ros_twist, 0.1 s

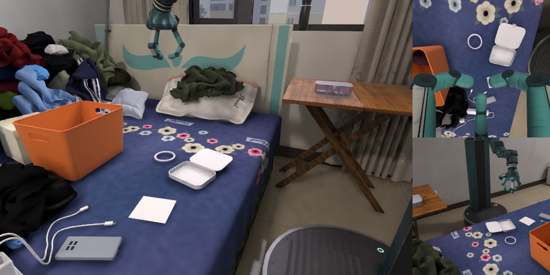R 694 -158 815, 0 -1 -100, -87 50 0, 27, tips 0 -22 136, 19 11 137, -19 11 137. Camera 220 572 903, 36 -84 -40, -92 -40 1

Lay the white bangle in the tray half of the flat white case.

twist: {linear: {x: 0.001, y: 0.000, z: -0.106}, angular: {x: 0.00, y: 0.00, z: 0.00}}
gripper: {position: 0.028}
thumb: {thumb_x: 0.000, thumb_y: 0.000, thumb_z: 0.000}
index: {index_x: 0.000, index_y: 0.000, index_z: 0.000}
middle: {middle_x: 0.000, middle_y: 0.000, middle_z: 0.000}
